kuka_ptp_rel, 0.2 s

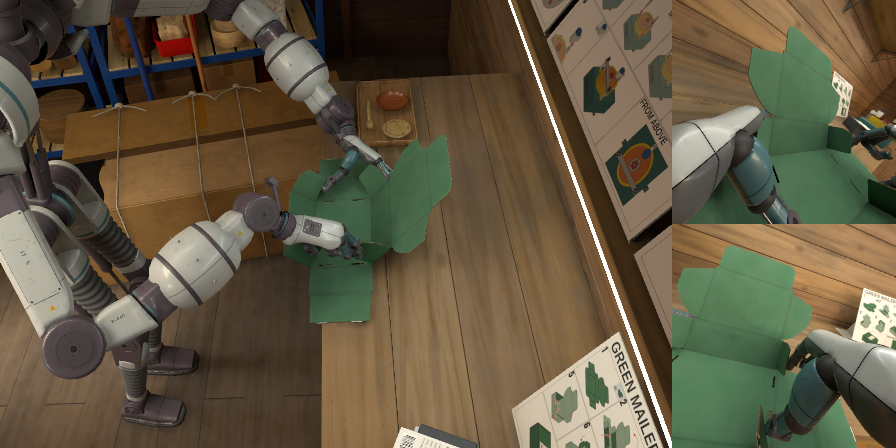R joints 36 38 -44 111 15 -65 66, 679 -129 64, 18 24 -95, 98 -17 14, 59, tips 21 4 153, 22 112 155, 9 55 93. L joints 76 44 -106 78 16 21 124, 723 99 31, -16 -86 -49, -98 18 0, 119, tips 22 32 141, 30 -147 142, 6 -148 143. Torso joints 558. Base. Camera 826 -1171 1278, -9 68 -73, 100 8 -5

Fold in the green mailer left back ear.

R: PTP_REL {A1 -0.30, A2 0.62, A3 0.30, A4 0.11, A5 0.38, A6 0.47, A7 -0.14}
R: GRIP(58.4)
